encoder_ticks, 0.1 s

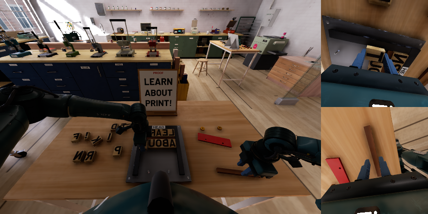R joints 57 87 -82 132 -108 73 -36, 289 -342 53, 0 0 -100, -99 12 0, 27. L joints 88 28 -109 106 -97 72 -10, 403 84 52, 0 0 -100, 100 1 0, 48. Torso joints 476. Base. Head 0 40. Camera 114 0 534, 76 0 -64, 0 -100 0
2697,3040,1120,3548,816,2879,1640,27,3053,2370,811,3259,943,2864,1932,48,476,0,0,2048,2048,2504

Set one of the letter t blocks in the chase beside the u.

2697,3039,1120,3548,816,2879,1640,27,3051,2364,812,3255,943,2865,1935,42,476,0,0,2048,2048,2504
